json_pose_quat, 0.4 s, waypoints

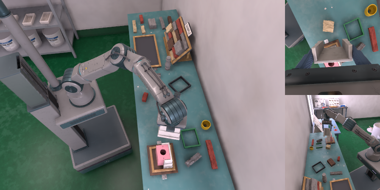R 409 -472 237, 12 16 -98, 83 -56 1, 86. Base. Camera 192 -749 1019, 18 51 -84, 92 -39 -4
{"arm": {"position": [0.409, -0.472, 0.237], "rotation": [0.044, -0.879, -0.467, -0.091], "gripper": 0.086}, "base": [0.000, 0.000, 0.000]}

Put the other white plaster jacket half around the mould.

{"arm": {"position": [0.378, -0.493, 0.246], "rotation": [0.024, -0.960, -0.259, -0.100], "gripper": 0.076}}
